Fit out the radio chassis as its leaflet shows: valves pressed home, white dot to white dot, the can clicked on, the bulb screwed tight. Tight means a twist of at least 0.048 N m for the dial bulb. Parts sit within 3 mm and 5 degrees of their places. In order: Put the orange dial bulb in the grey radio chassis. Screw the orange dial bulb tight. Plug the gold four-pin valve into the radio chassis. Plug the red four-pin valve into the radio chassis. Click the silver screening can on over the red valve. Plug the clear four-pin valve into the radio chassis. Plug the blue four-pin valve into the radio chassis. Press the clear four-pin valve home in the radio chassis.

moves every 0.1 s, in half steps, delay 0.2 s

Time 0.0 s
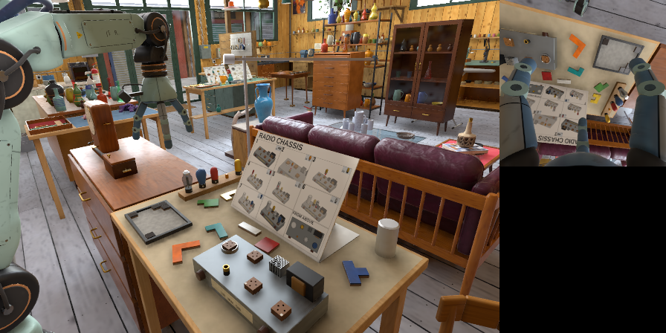C523 R440551445500600501465499594142t500418647i571541647m429541647e399503368

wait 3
R500502500e498488499
Re497478497
Re497474497
Re497472497
Re497468497
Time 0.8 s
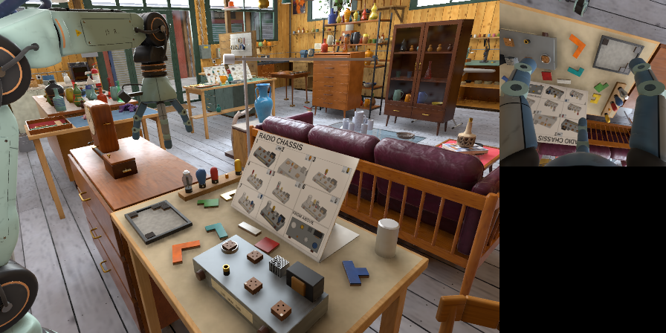C523 R440551445500600501465499594142t500418647i571541647m429541647e399501368

Re497464497
R500502500e497462497
Re498458499
Re498456499
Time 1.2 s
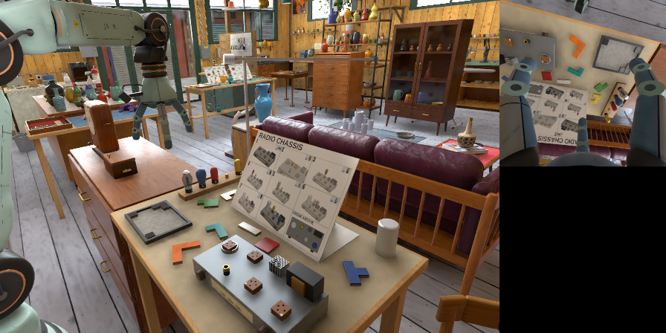C523 R440551445500600501465499594142t500418647i571541647m429541647e399494368

Re500454500
R500502497e499454502
Re500454503
Re502454504
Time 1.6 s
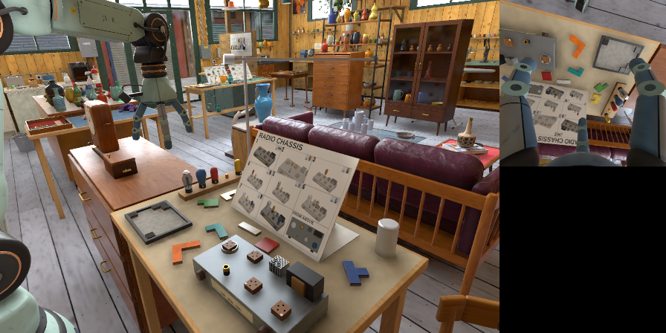C523 R440551445500600501465499594142t500418647i571541647m429541647e398485367

Re502452507
R500500500e502456507
Re502462507
R500500500e502470507
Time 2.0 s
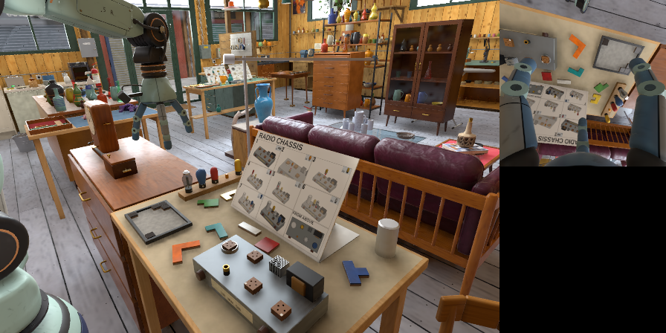C523 R440551444500600501465499594142t500418647i571541647m429541647e399475368

Re500474506
R500498500
R500496500e500488503
R498498499
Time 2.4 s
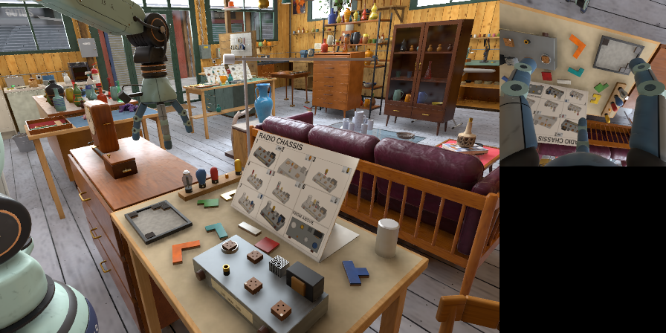C523 R440551445500600501465499594142t500418647i571541647m429541647e399468370

hold
hold
hold
hold
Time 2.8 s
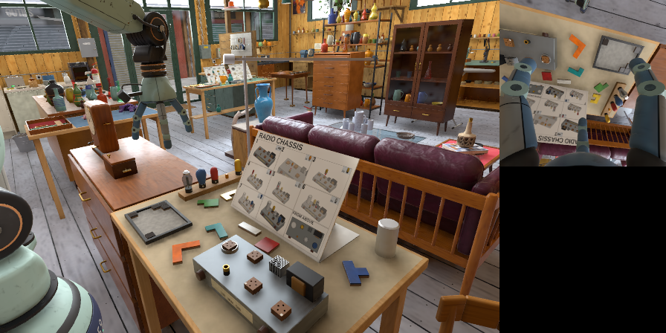C523 R440551445500600501465499594142t500418647i571541647m429541647e399466370

R503500500t500501500i499500500m501500500
R513508503t500512500i490494500m510494500
R526520506
R549536510t500510499i491495499m509495499
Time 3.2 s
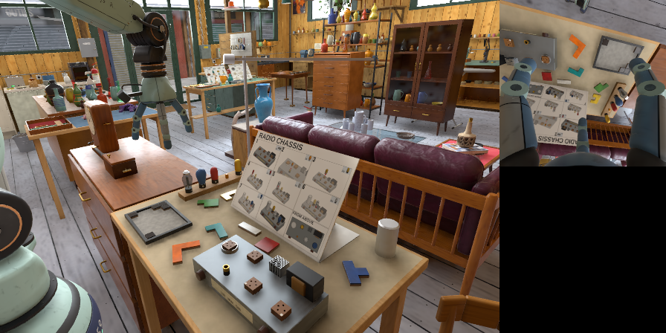C523 R440551444500600501465499594142t500418647i571541647m429541647e399466370

R572550514t500507499i491495499m509495499
R584560516t500506500i490495500m510495500
R589564518500500500500t500505500i490494500m510494500
R589564518t500506500i489494500m511494500
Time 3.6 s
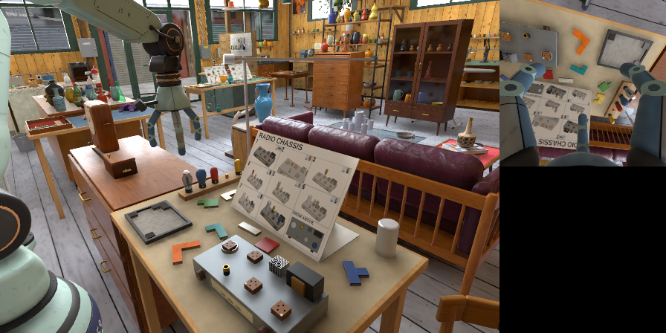C523 R450558446500600501465499594119t500432646i558533647m442533647e405468377

R587564519t500507500i490494500m510494500
R585564517t500508500i490494500m510494500
R578558516t500509500i490494500m510494500
R558542512t500509500i490494500m510494500
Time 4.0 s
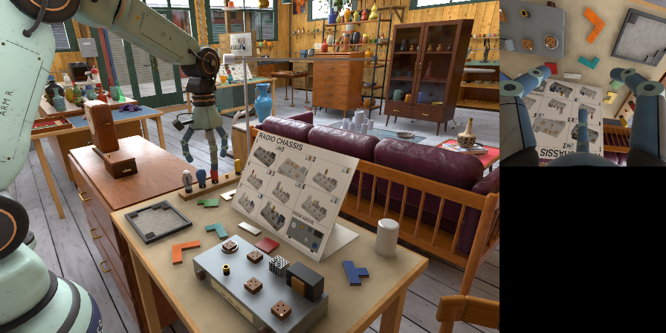C523 R469573450499600500465500594094t500440646i545526647m455526647e418476389

R538526508500500497500t500509500i490494500m510494500
R517510504t500511500i490494500m510494500
R504502501t500512500i490494500m510494500
Rt500512500i490494500m511494500
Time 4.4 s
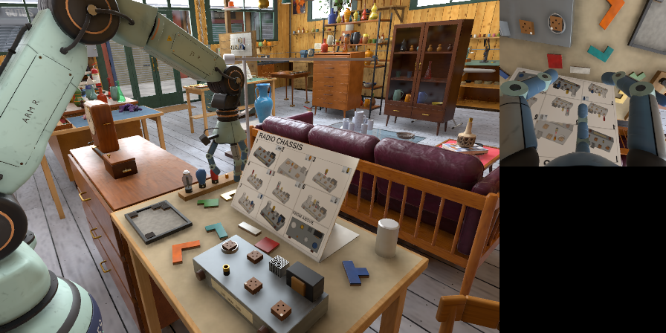C523 R482582453499600500465500594069t500451647i534520647m466520647e428484395

Rt500512500i491495500m509495500
Rt500512500i495497500m505497500
Rt500512500i496498500m503498500
R500500500t500502499i495497498m505497498 B501502502
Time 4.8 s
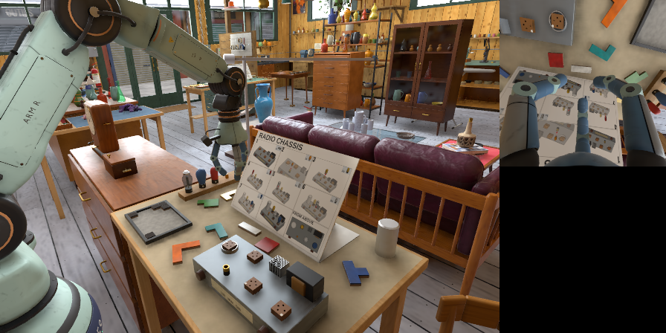C523 R483583453500600500465500594041t500466647i522513647m478513647e428484395

Rt500508497i486492494m514492494 B503506505
Rt500503499i497498499m503498499 B505512508
Rt500509498i493496497m507496497 B508517512
Rt500499502i507504503m493504503 B510521515
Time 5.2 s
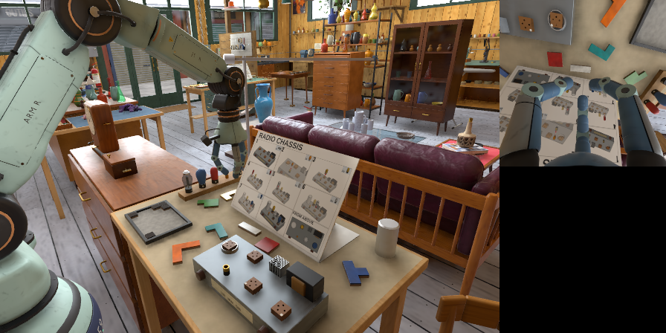C523 R482582454500600500464500593023t500475645i515509645m485509645e428484397

Rt500499502 B512525519
Ri507504503m493504503 B513529521
B514531523
B515534525
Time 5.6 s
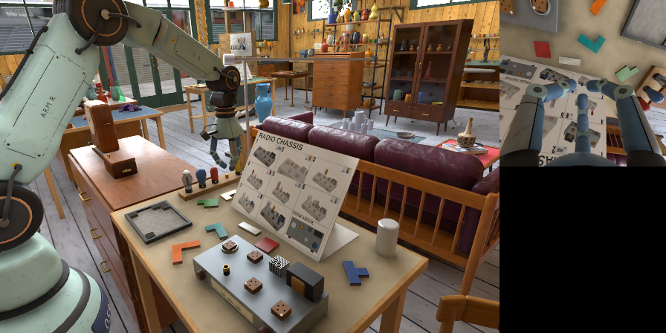C523 R479583468500600500460500592021t500479646i515509645m485509645e427484408

B516536527
B517537528
B517538528
B517538528
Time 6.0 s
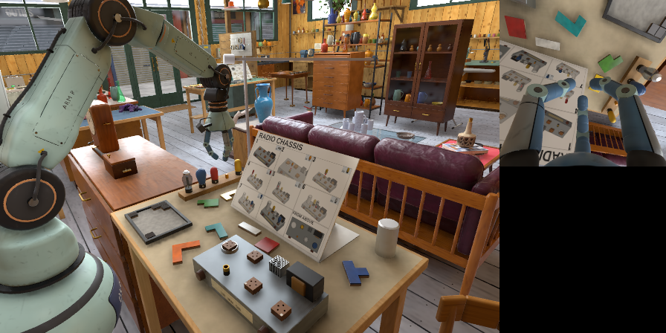C523 R471583491500600500453500588026t500479647i518510647m482510647e423484427

B517537527
B516535526
B515533524
B514530522
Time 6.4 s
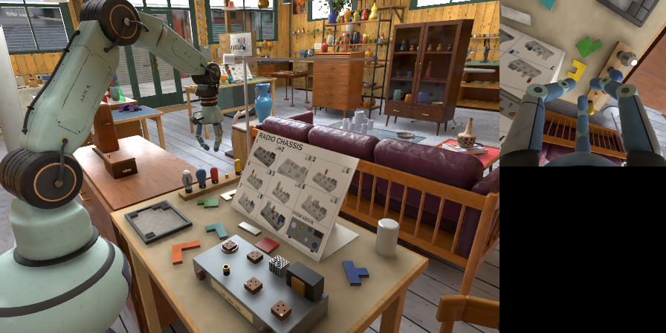C523 R460583515500600500446500584026t500479647i518510647m482510647e418484448

B512526520
B510523517
B508519514
B506514510
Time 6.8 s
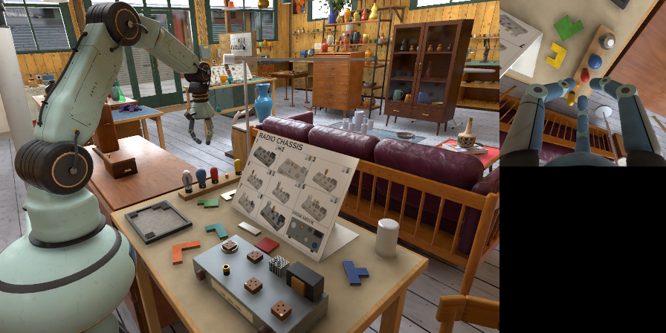C523 R450583535500600500440500580026t500479647i518510647m482510647e413484464

B505509507
hold
hold
hold
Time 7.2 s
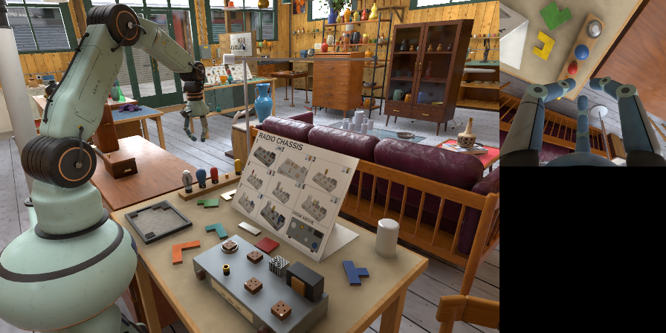C523 R444583544500600500438500578026t500479647i518510647m482511647e410484472

hold
hold
hold
hold
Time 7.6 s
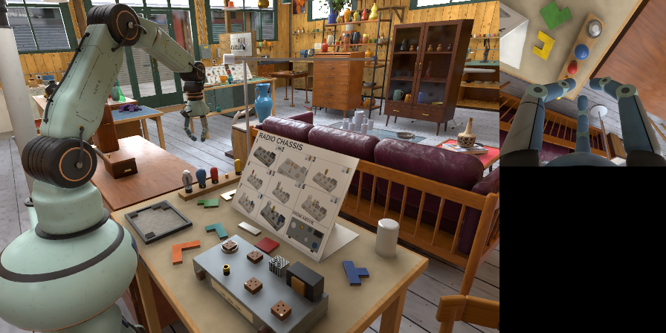C523 R444583543500600500438500578026t500479647i518510647m482510647e410484472

hold
R510512506500484500500
R525526516500464500500
R548550527500436500500
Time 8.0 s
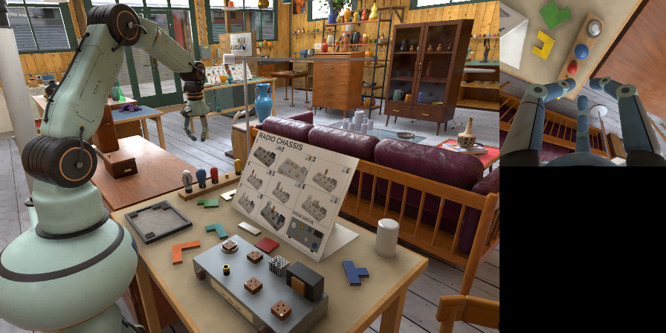C523 R445583544500600500437500577026t500479647i518510647m482511647e410484472

R565568537502412501500
R574578542502400501500
R572574542500402500500
R554556533500426500500
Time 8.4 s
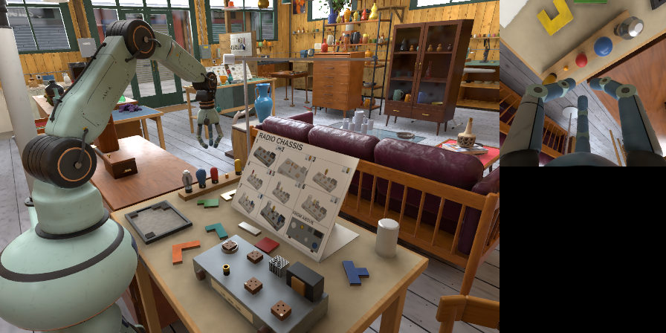C523 R456594550500600500406500534026t500479647i518511647m482511647e416493480

R534538521503452500500
R516516509503476500500
R506504502501492498500
hold
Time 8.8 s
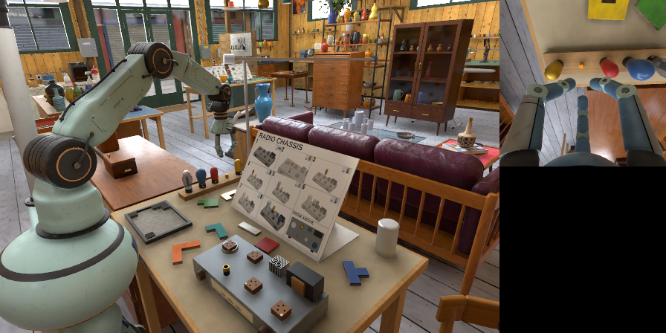C523 R466605556499600500401499487026t500479647i518511647m482511647e425507488

hold
hold
R500518497
R501538496
R502560494
